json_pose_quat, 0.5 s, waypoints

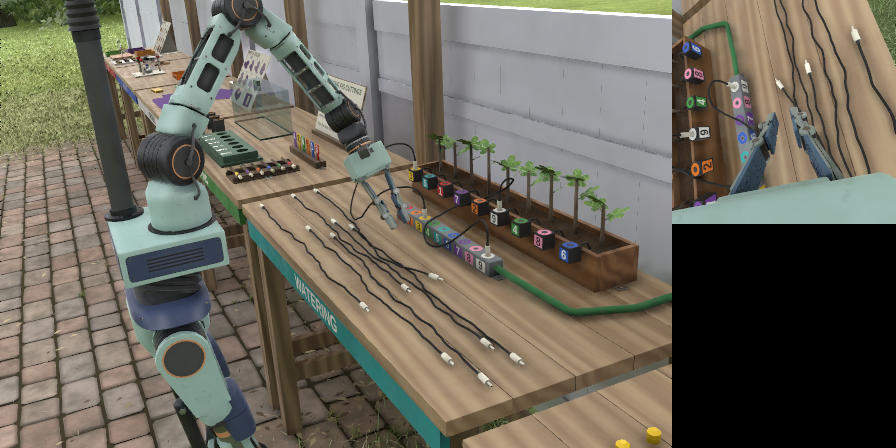R 524 -56 987, 22 -50 -84, -97 -1 -24, 24. Base. Camera -160 -1485 1595, 32 88 -36, 92 -38 -9
{"arm": {"position": [0.524, -0.056, 0.987], "rotation": [0.096, 0.659, -0.696, 0.267], "gripper": 0.024}, "base": [0.000, 0.000, 0.000]}

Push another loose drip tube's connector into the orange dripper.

{"arm": {"position": [0.532, -0.104, 0.918], "rotation": [0.220, 0.757, -0.532, 0.310]}}
